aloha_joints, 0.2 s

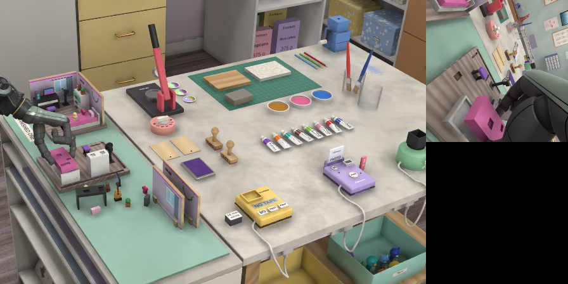R joints -53 -8 103 -48 -79 33, 433 188 840, 18 -48 -86, 97 22 8, 26, tips 19 25 148, 20 86 150, 8 54 76, -13 52 68. Torso joints 741. Camera 251 -1519 1951, 30 79 -53, 95 -32 5
[-0.916, -0.147, 1.799, -0.839, -1.379, 0.577, 0.23, 0.019, 0.025, 0.148, 0.020, 0.086, 0.150, 0.008, 0.054, 0.076, -0.013, 0.052, 0.068, 0.741]

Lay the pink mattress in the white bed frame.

[-0.914, -0.147, 1.762, -0.839, -1.349, 0.609, 0.10, 0.020, 0.032, 0.147, 0.020, 0.080, 0.149, 0.008, 0.053, 0.076, -0.013, 0.051, 0.068, 0.741]
